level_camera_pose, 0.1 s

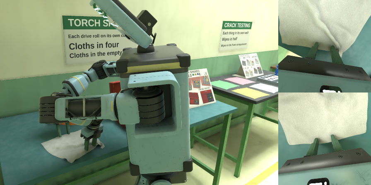R -406 647 1120, 13 98 -15, -71 -1 -70, 41. L -232 645 998, -17 98 11, 56 0 83, 41. Base. Camera 665, 1 32 95, 100 -4 0
R398662530513598485429499430041 L442661500483598511556500583041 B500500500

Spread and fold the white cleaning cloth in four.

R399663530 L442662500
